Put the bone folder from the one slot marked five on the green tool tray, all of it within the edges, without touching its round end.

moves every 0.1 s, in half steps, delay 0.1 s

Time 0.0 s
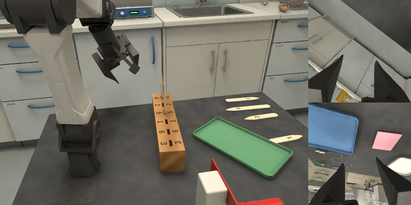C530 R538575211544589508446520582075 L477582436515585551415537463075

hold
L504484496500504500500
L510458488500512500500
L520430478502526502500
L532398468508544504497
L546380454516566504500
L556380432520586506494
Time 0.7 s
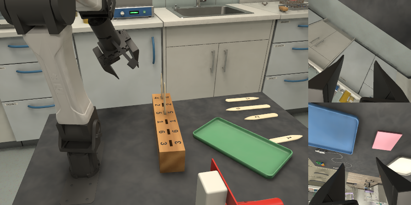C530 R538575211544589508446520582075 L480571434521583551410537478066

L558398412522598510500
L556424398522606512495
L552452388520610514500
L546476382518610514495
L542488386518610512500
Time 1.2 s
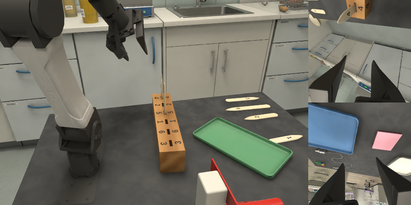C530 R538575211544589508446520582075 L489560421541579545409531528056

L542494392522610510494
L538500394524610508500
L536508396528610506494
L532514398530608504500
L532520402532608500500
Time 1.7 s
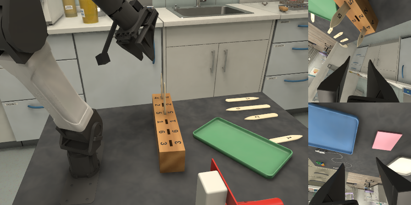C530 R538575211544589508446520582075 L496558406559576528439518577044

L532526414536604496500
L534530426538598494500
L530538440534582492500
L522542450524562494500
L516536466
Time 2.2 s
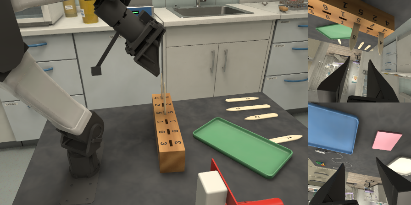C530 R538575211544589508446520582075 L501564393569572509484503599044

hold
L510510492508516494500
L510502498
hold
L510508500504504496500
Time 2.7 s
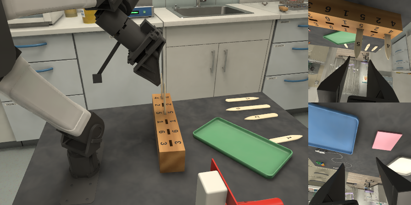C530 R538575211544589508446520582075 L502566391570571506492500600044

L510520504502496498500
L516536502500494500500
L520552500498494502500
L522560500498496502500
L520562502498498502500
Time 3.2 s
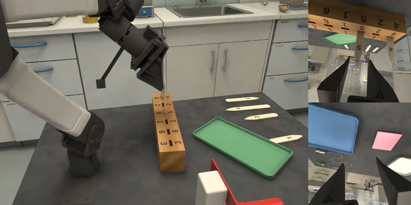C530 R538575211544589508446520582075 L504573390569572504493501600044

L516558502498498502500
L512552498498498502500
L510540496498500502500
L506528498
hold
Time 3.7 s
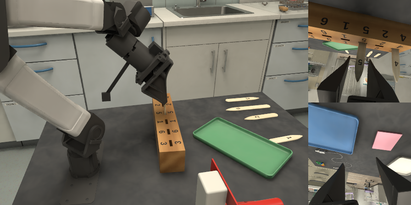C530 R538575211544589508446520582075 L505580389569573502494503600044

L504512502500498502474
hold
L500512500
hold
L498512500498498502497
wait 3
L494488492494498506500
L488460484492496508500
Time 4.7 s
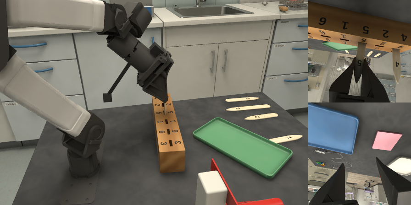C530 R538575211544589508446520582075 L506580390569572503494502600019

L488426484488494508500
L496392486484488506500
L518392484470472506500
L544414480450456504500
L574452476434442504500
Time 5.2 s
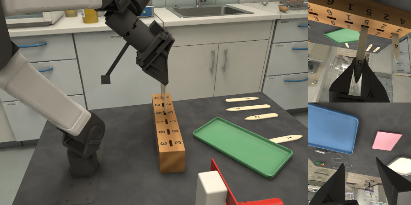C530 R538575211544589508446520582075 L508564389569572503487508599019

L592482478424434504500
L596504478418426506500
L598512480420424508500
L598514480422422510500
L598514478422422512500
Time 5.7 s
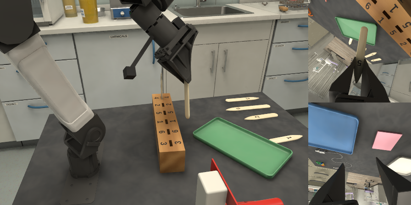C530 R538575211544589508446520582075 L522566384564576492455546576019

L598514476420422516500
L594514476420422518500
L590516478420422522500
L586518482422422524500
L582522484424422528500
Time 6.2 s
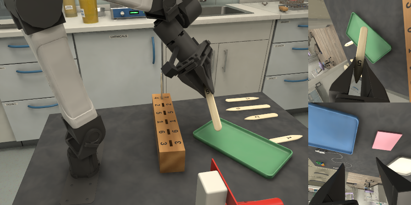C530 R538575211544589508446520582075 L534572379558579482426561527019

L580526488426422530500
L576530490428422534500
L574532494430422536500
L570538500432422540500
L564542502434424542500
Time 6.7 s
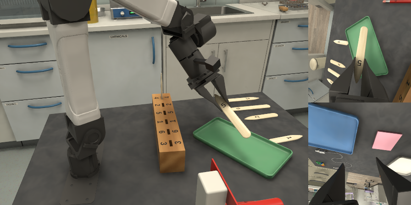C530 R538575211544589508446520582075 L544582377548583472414539467019

L552550504438426546500
L540554502442434546500
L532554500454448536500
L526546500468462526500
L522530500
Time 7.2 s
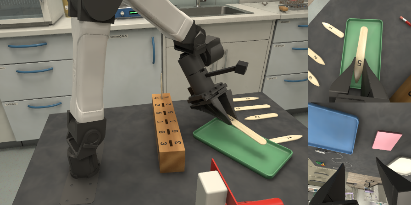C530 R538575211544589508446520582075 L548592377539585464424507436019

L522514500
hold
L516502498494496498500
hold
L512502494
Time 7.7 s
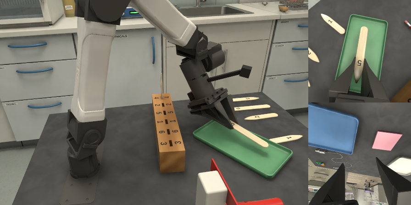C530 R538575211544589508446520582075 L549594378538585463428502431019

L504508492494504502500
L494514488494510508500
L492528492494514514500
L494538498494516518500
L496548504
L496554510500508510500
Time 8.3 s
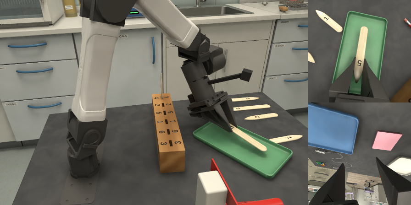C530 R538575211544589508446520582075 L548597378532585459425497434019

L492554508
L494544506
L494538506
hold
hold
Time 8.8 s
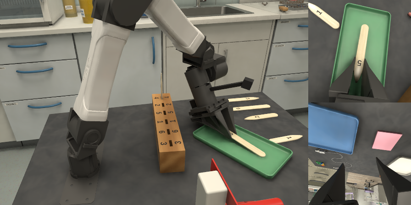C530 R538575211544589508446520582075 L549602378530586458424495435020

hold
L490526502502500506510
L490526502502500506507
hold
L490524500
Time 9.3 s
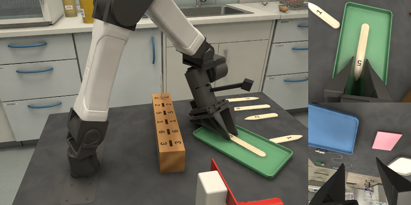C530 R538575211544589508446520582075 L549603379530586459424496435026

L490518500
L492490502500500504500
L494458504500500500500
L492428500498502498500
L490398498498502492524
L490366500500502482500
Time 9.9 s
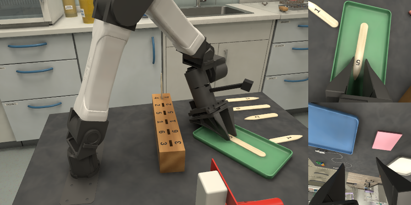C530 R538575211544589508446520582075 L547601378528586457424492436026

L484350500502502476540
L470360494500502476519
L460384490500502478509
L462412490500502482500
L468436496500502486500
